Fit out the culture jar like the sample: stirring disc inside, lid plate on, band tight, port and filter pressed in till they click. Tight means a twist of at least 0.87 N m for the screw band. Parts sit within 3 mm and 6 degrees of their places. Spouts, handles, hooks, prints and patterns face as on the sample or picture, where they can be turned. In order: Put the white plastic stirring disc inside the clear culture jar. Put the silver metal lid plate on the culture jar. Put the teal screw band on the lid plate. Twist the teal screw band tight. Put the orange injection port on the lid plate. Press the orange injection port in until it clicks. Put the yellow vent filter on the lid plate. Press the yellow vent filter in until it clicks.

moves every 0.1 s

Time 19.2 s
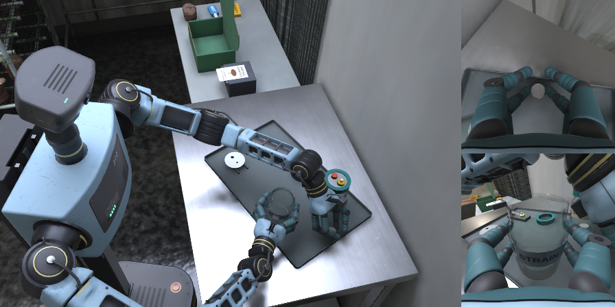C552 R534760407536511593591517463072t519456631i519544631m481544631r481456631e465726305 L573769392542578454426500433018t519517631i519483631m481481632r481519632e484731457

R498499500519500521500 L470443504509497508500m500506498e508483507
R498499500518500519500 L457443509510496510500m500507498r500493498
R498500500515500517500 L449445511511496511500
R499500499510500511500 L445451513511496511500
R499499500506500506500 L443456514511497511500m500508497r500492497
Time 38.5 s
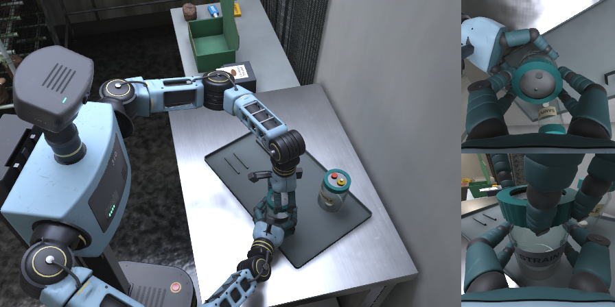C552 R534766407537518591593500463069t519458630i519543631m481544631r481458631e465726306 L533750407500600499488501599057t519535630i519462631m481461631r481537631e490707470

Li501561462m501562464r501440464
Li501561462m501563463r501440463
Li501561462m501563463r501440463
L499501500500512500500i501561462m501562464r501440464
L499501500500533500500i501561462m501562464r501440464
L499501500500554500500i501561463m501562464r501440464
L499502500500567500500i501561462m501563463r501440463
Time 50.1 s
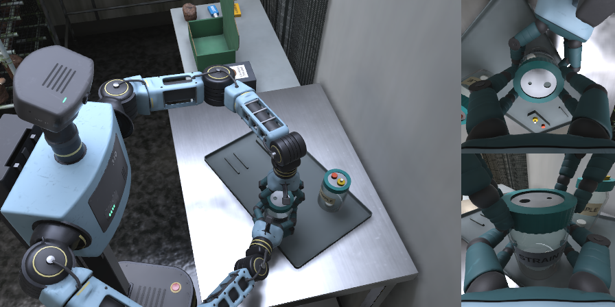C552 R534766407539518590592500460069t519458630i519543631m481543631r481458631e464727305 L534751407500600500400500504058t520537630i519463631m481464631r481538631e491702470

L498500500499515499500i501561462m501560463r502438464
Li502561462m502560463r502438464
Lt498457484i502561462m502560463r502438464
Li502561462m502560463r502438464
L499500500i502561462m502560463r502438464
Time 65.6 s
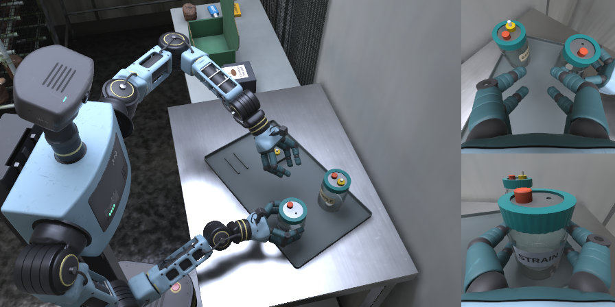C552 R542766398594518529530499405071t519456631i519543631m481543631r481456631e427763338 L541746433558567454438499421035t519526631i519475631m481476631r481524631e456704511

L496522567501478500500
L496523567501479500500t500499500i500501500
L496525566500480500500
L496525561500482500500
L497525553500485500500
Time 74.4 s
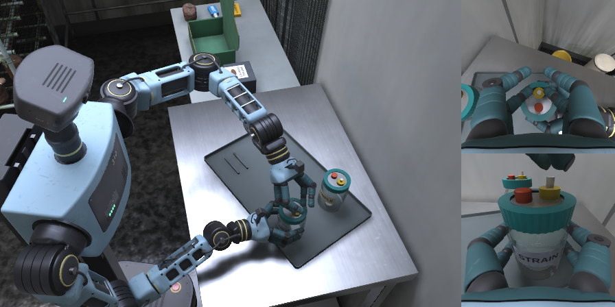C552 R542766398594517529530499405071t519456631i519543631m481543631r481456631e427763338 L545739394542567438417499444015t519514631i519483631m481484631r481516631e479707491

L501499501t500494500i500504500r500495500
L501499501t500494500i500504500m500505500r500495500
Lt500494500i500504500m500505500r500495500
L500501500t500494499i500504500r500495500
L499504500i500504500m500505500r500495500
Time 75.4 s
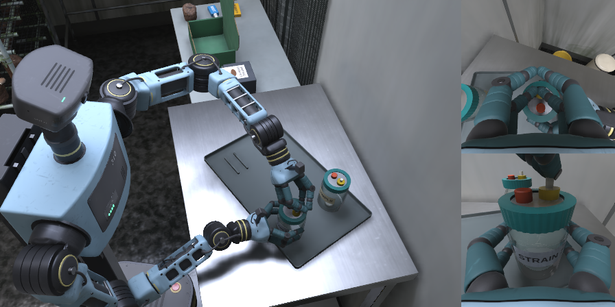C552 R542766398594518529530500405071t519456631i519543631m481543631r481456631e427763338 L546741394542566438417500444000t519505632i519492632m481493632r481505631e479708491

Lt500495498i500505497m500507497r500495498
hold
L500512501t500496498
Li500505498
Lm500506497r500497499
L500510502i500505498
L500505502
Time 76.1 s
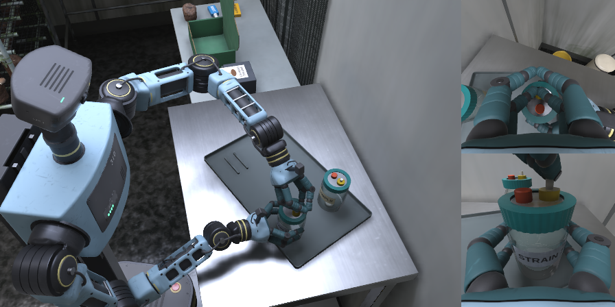C552 R542766398594518529530500405071t519456631i519543631m481543631r481456631e428763339 L546741394542566438417499444000t519504631i519491631m481493632r481505629e479709491

Rt500517499i500474497m500474497r500526497 L500497502t500498499
Rt500506500i500491500m500491500r500509500 L498484505i500504498r500497500
R499499499500500499500t500499500i500501500m500501500r500499500 L495470509502500501500m500505498
Rt500497500i500503500m500503500r500497500 L486458519504500502500t500502500i500500499m500500499r500501500
Rt500495500i500505500m500505500r500495500 L477456528505500503500t500505500i500499500m500497500r500504500
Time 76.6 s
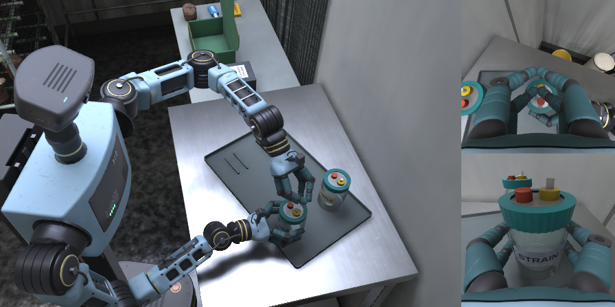C552 R542766398594517530530500405076t519453631i519546631m481546631r481453631e427763338 L544733398541569440417500444000t519505631i519491631m481493631r481507631e478706492

Rt500483500i500517500m500517500r500484500 L473461535506500504500t500519500i500485500m500482500r500518500
R498500499t500480500i500522500m500521500r500480500 L473468535506500504500t500512501i500494501m500492501r500508501
R495500498t500485500i500517500m500516500r500484500 L477476530t500515500i500486500m500485500r500515500
R490499496i500508499 L483483522504500502500t500520500i500480500m500479500r500521500
R481496493 L489490512t500529500i500470500m500470500r500531500
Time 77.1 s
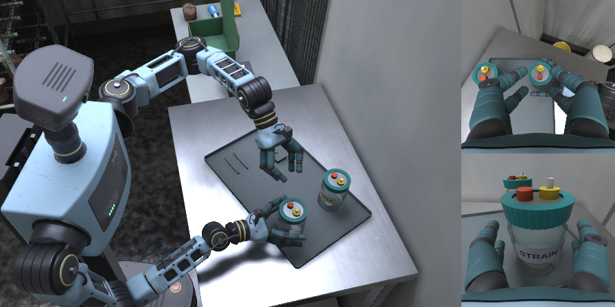C552 R540766397594517530530499405112t519433631i519567631m481566631r481434631e426763338 L536722410539574444418500443042t519530632i519472631m481472632r481528631e471700501

R473493491 Lr500524500
R465489488 Lt500513499m500485499
R461487487e472505481 L498499500
R461485487
R464485489
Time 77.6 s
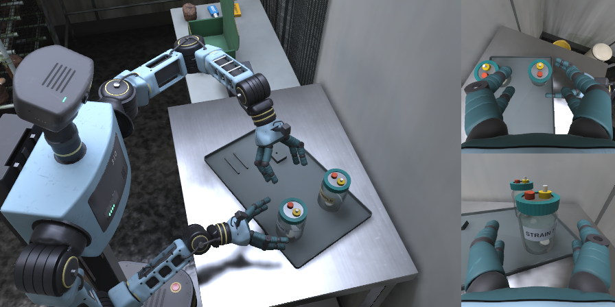C552 R527761393594517530530500405112t519433631i519567631m481566631r481433631e416765332 L535721411538574445418500443079t519548631i519453631m481452631r481547631e470699501

R471487491
R479489493
R487493495
hold
hold
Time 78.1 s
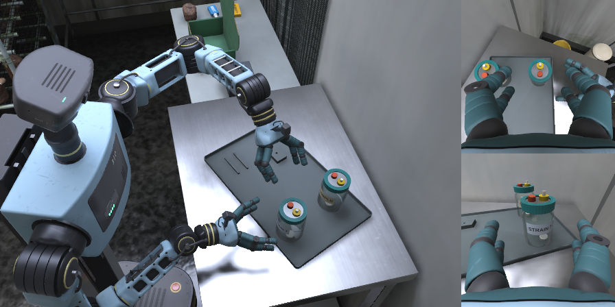C552 R520758391594517530530500405112t519433631i519567631m481566631r481433631e410766329 L535722411538574445418500443080t519548631i519452631m481452631r481548631e470699501

hold
hold
hold
hold
hold
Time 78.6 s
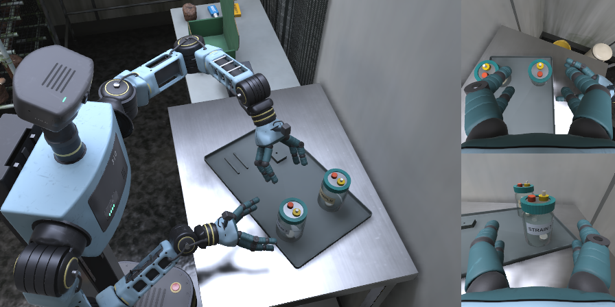C552 R520758391594517530530499405112t519433631i519567631m481566631r481433631e410766329 L535722411538574445418500443080t519548631i519452631m481452631r481548631e470699501

hold
hold
hold
hold
hold
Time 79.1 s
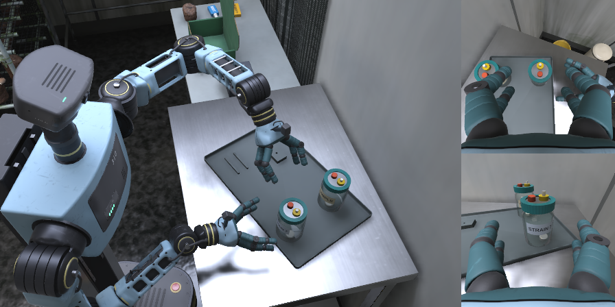C552 R520758391594517530530499405112t519433631i519567631m481566631r481433631e410766329 L535722411538574445418500443080t519548631i519452631m481452631r481548631e470699501

done
